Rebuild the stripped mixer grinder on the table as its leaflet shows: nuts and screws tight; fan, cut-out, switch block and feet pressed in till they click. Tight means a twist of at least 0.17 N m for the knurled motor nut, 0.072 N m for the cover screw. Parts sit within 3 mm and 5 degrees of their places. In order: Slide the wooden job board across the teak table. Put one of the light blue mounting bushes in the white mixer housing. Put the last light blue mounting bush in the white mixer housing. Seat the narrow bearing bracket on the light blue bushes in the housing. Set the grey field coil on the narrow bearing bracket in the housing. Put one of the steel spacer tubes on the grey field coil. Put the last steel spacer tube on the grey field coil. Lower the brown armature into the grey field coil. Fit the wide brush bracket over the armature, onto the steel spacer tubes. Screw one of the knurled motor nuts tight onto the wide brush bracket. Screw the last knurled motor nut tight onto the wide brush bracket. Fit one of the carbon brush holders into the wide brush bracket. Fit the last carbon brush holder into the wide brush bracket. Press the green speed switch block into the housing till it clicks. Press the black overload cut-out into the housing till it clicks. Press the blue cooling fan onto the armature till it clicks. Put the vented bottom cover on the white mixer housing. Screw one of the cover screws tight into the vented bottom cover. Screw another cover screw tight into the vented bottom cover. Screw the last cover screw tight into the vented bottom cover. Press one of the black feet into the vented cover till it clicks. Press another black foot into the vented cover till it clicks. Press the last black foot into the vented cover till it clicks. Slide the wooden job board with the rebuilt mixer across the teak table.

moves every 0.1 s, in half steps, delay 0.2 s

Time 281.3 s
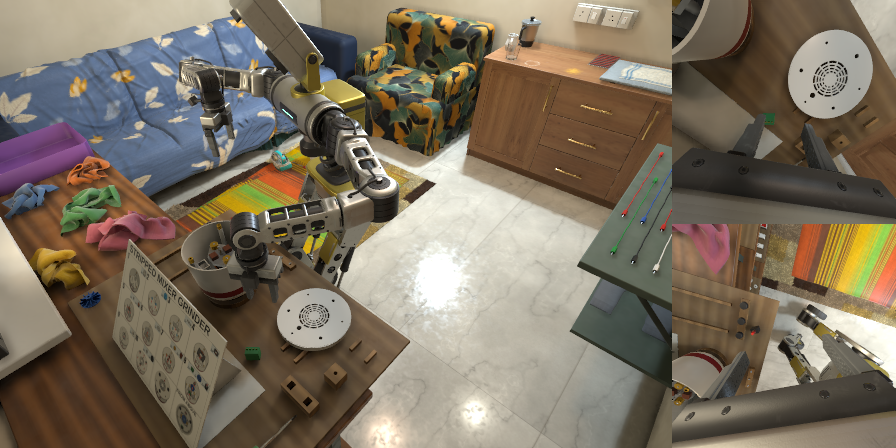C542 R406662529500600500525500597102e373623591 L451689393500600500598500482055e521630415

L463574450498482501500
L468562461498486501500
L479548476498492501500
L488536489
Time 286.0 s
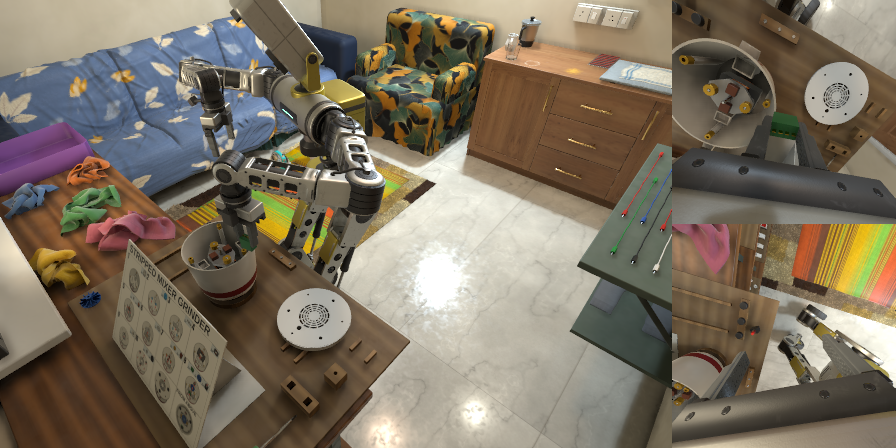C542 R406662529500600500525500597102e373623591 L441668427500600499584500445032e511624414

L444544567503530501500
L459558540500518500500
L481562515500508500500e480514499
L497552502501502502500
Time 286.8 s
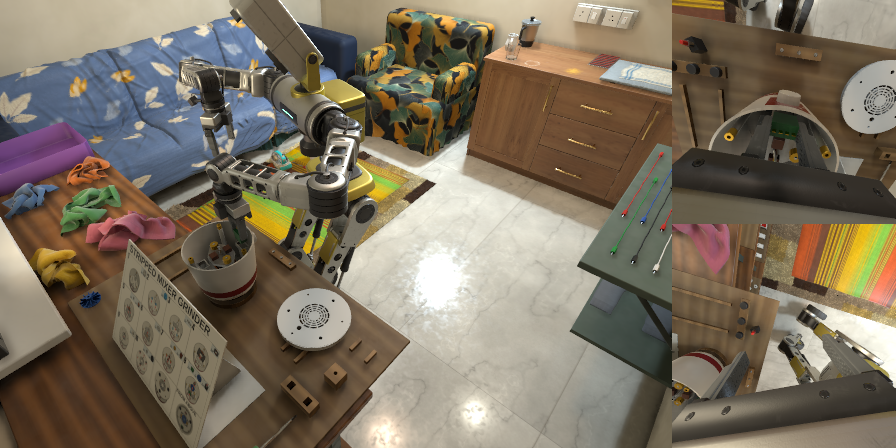C542 R406662529500600500525500597102e373623591 L429684447500600500565500424032e493626414

hold
L501502497
L501506497
L502510499
L502510499
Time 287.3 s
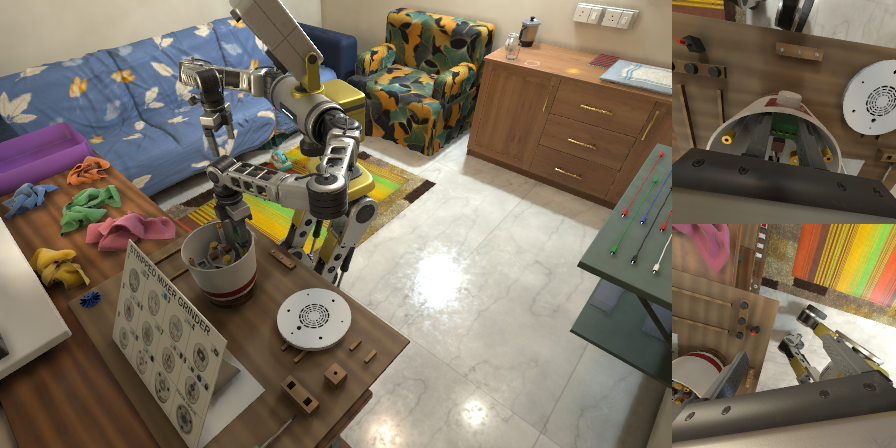C542 R406662529500600500525500597102e373623591 L429685447500600500565500424032e494627414

L500510500
L500512500
L500510500
hold
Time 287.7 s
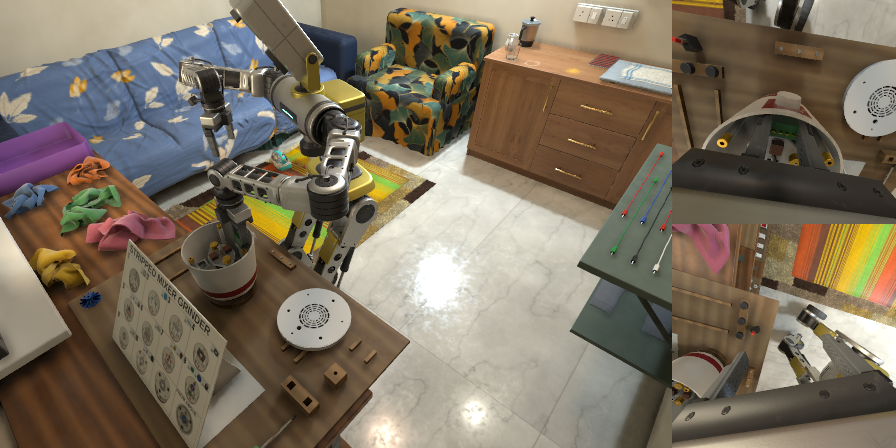C542 R406662529500600500525500597102e373623591 L429687447500600500565500424032e494627414

hold
hold
L500508500
L500514500
L500518500
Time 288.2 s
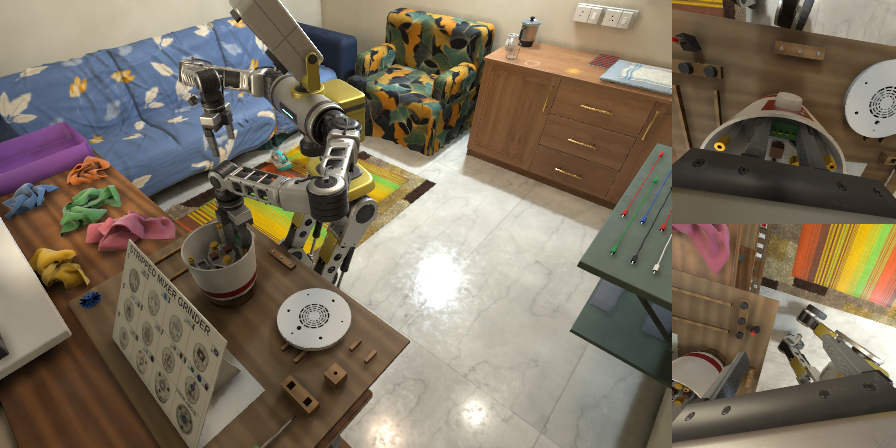C542 R406662529500600500525500597102e373623591 L429689447500600500565500424032e494628414

L500516500499500503500
L500520500
L500524500
hold
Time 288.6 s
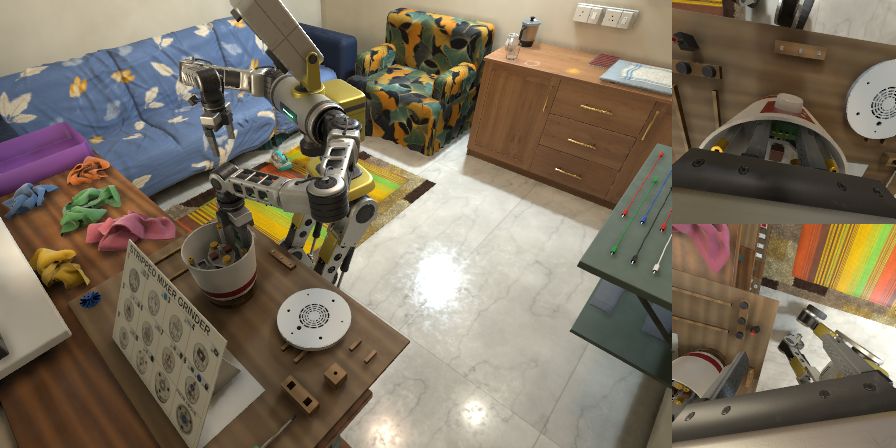C542 R406661529500600500525500597102e373623591 L429690447499600499566500424032e494629414

hold
hold
L500512500500500500500
L500502500500500500510
L500500500500500500507
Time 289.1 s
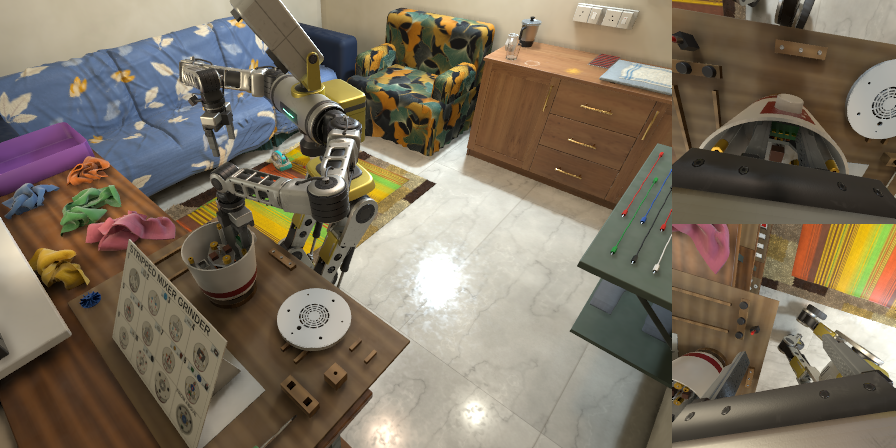C542 R406662529500600500525500597102e373623591 L429690447499600499566500424032e494629414

L500496500499500503500
hold
hold
L500500500
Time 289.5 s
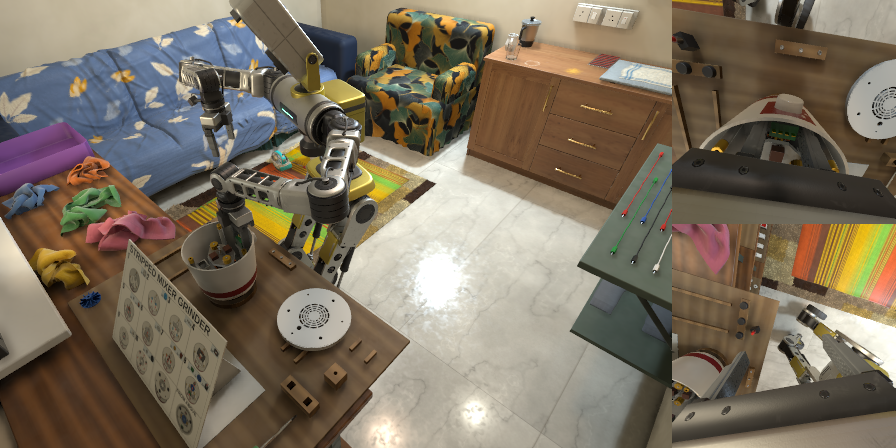C542 R406661529500600500525500597102e373623591 L429690447498600499566501424039e494629414

hold
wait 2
R488500521 L500478500
R475500544 L498454501
R466500557 L496438508500508500500
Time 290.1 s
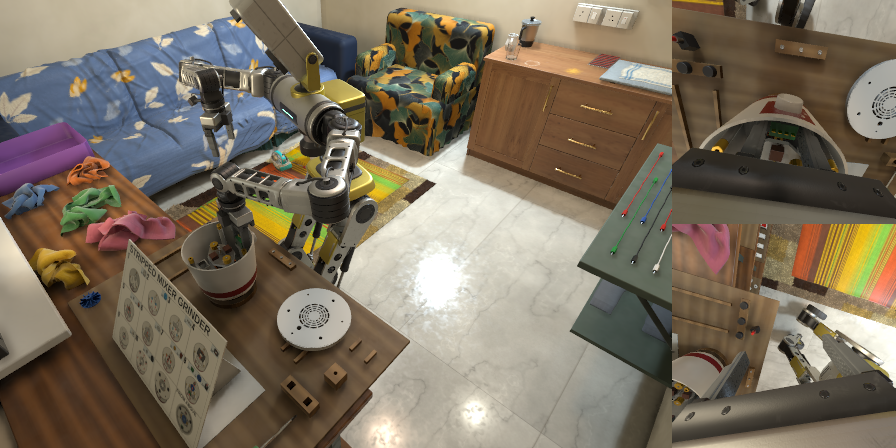C542 R405662529500600500525500597102e373623591 L430690447498600500566501424039e494629414

R466502557 L492438517499516498503
R471500546 L482444541499528498500e461468510
R479500534 L472454568500540500500e439464517
R490500517 L464470585502546499500
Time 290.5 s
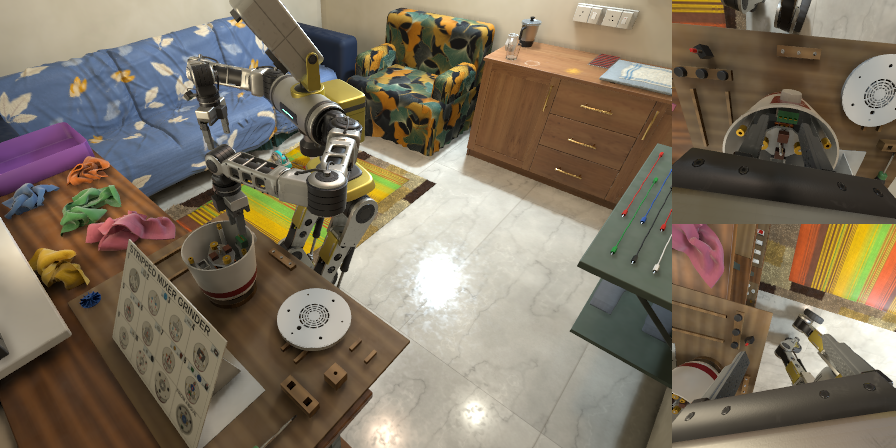C542 R399662541500600500525500597102e375626605 L428677449499600499559500419042e493625414

L460488590501548497503
R500500500 L459504592501548497500
L459516592500546500500
L463532588501544502500
